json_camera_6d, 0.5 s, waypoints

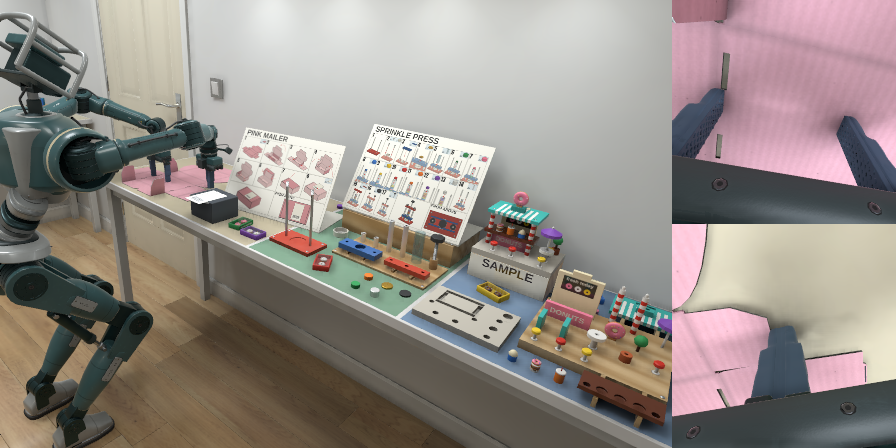R -502 -156 1795, -5 92 38, 78 28 -56, 0. L -730 -199 1864, -6 92 39, 78 29 -56, 96. Base. Camera 600, 7 -92 -39
{"right": {"position": [-0.502, -0.156, 1.795], "rotation": [0.620, -0.270, 0.737, 0.783, 0.278, -0.557], "gripper": 0.000}, "left": {"position": [-0.730, -0.199, 1.864], "rotation": [0.626, -0.272, 0.730, 0.777, 0.291, -0.558], "gripper": 0.096}, "base": [0.000, 0.000, 0.000]}

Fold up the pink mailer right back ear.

{"right": {"position": [-0.532, -0.209, 1.802], "rotation": [0.618, -0.271, 0.738, 0.784, 0.287, -0.551], "gripper": 0.000}, "left": {"position": [-0.731, -0.183, 1.871], "rotation": [0.624, -0.267, 0.734, 0.778, 0.290, -0.557], "gripper": 0.096}, "base": [0.000, 0.000, 0.000]}
